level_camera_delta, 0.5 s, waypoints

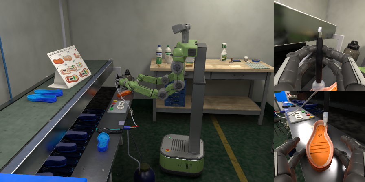R -102 838 2424, -55 35 -76, -81 0 59, 103, tips 18 -57 146, 18 62 147, -18 45 147, -18 -44 147. L -198 683 2330, -56 -4 83, 83 -10 55, 9, tips 18 12 145, 18 -13 145, -18 -14 146, -18 13 146. Base. Camera 869, 0 33 94, 100 1 0

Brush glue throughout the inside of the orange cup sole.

R500500500500500500501i500499500m500498500r500503500 L510493509500503501491t500478488i500534480m500533481r500468481 B500500500
